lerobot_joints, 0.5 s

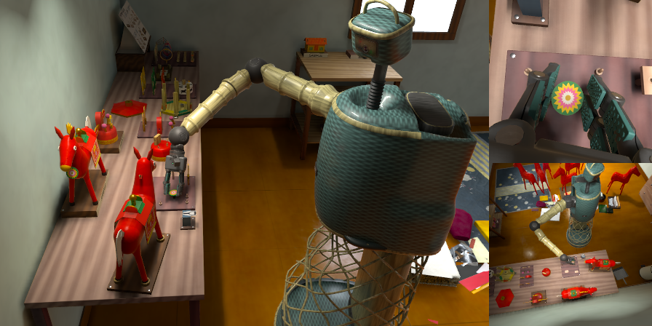R joints 95 48 63 99 115 43 -49, 761 -147 45, 4 51 -86, 100 -8 0, 40. Torso joints 601. Base. Camera 408 1312 1153, 3 -84 -54, -100 -7 4
{"j1.pos": 95.3, "j2.pos": 47.6, "j3.pos": 62.8, "j4.pos": 99.3, "j5.pos": 115.1, "j6.pos": 42.9, "j7.pos": -49.4, "grip.pos": 36, "t1.pos": 601.3, "forward.pos": 0.0, "left.pos": 0.0, "turn_left.pos": 0.0}

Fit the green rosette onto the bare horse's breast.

{"j1.pos": 96.2, "j2.pos": 48.0, "j3.pos": 62.9, "j4.pos": 99.9, "j5.pos": 115.3, "j6.pos": 43.6, "j7.pos": -48.9, "grip.pos": 31, "t1.pos": 601.3, "forward.pos": 0.0, "left.pos": 0.0, "turn_left.pos": 0.0}
